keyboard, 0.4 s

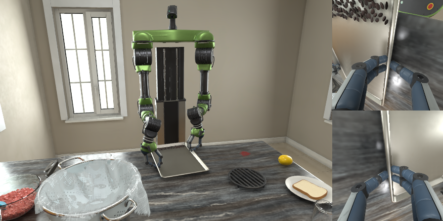R -66 616 1063, 34 94 -9, 92 -31 24, 3, tips 0 -6 144, 12 15 146, -12 15 146. L 160 614 1257, -33 90 -27, 89 40 23, 3, tips 0 12 143, 12 -8 146, -12 -8 146. Camera 633, 0 27 96, 100 2 0

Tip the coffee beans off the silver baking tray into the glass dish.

R> d2 r15 x3 L> a4 r14 s1 x3
